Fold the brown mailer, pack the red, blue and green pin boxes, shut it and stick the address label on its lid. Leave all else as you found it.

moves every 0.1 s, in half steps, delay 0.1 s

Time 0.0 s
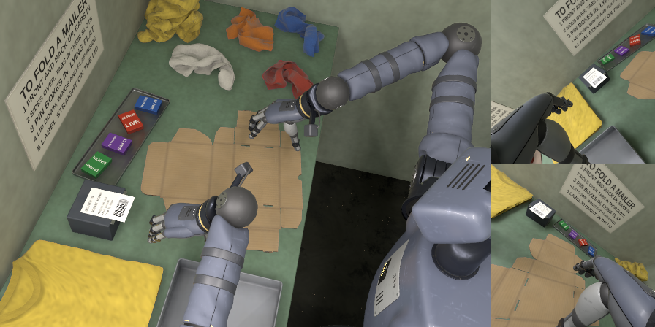C553 R538757465500600500405500531096t515488623i521606624m504606625r487607622l472604602e634692488 L488747389500600500595500469096t515512623i521394624m504394625r487393622l472396602e499719303

hold
R500494500 L500494500
R500480500e500482500 L500480500e500482500
R500466500e498464501 L500466500e500466500
R502464499e498460501 L502464499e499462498
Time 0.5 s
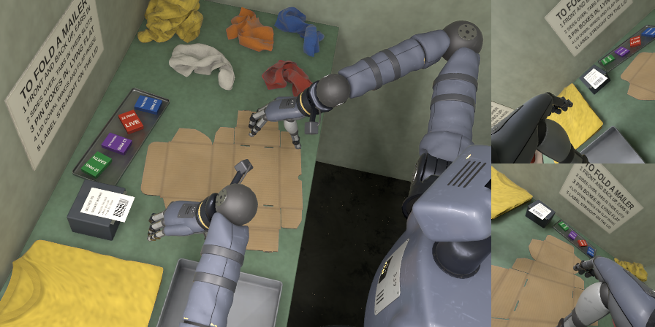C553 R537753465500600500405500531096t515488623i521606624m504606625r487607622l472604602e634688488 L488742389500600500595500469096t515512623i521394624m504394625r487393622l472396602e499715304

R502474499e500472500 L502474499e499472498
hold
hold
hold
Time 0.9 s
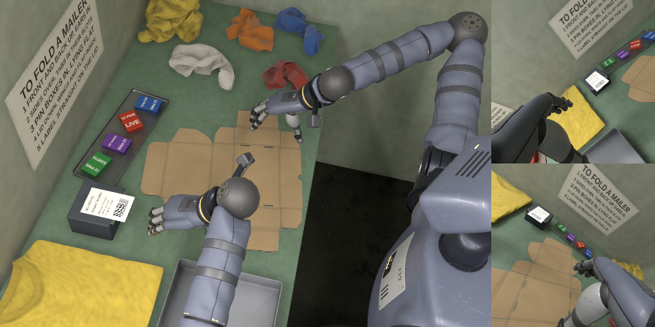C553 R538750465500600500405500531096t515488623i521606624m504606625r487607622l472604602e634684488 L488739389500600500595500469096t515512623i521394624m504394625r487393622l472396602e499711303

hold
hold
hold
B500500505
B499500513
